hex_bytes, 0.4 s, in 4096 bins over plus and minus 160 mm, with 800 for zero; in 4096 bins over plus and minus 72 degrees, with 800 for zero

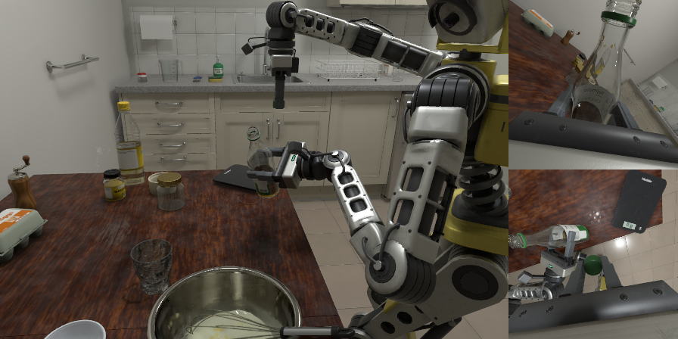R 66 180 912, 0 100 0, 1 0 100, 30. L 10 319 830, -87 14 47, 34 -51 79, 64. Camera 1261, 0 38 93, 100 -1 0

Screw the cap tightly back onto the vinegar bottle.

800800800800800800FFF5FAA7E81C70876E95781B
